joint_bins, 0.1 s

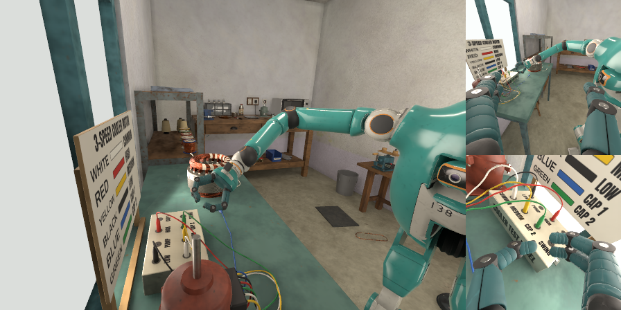R joints 33 92 -34 94 25 -4 124, 618 -491 93, 90 14 -42, 35 -80 49, 17, tips 0 -17 129, 12 16 131, -12 16 130. L joints 56 40 7 99 -56 86 -137, 460 123 306, -16 -99 -7, -99 16 -3, 126, tips 0 75 145, 12 -74 147, -12 -74 147. Torso joints 423. Camera 885 -20 405, -61 -74 -29, -78 63 3

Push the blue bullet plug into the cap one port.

160 139 93 138 147 114 102 33 128 128 128 128 128 128 128 128 128 128 128 128 128 128 128 128 255 128 128 128 128 128 128 128 128 128 128
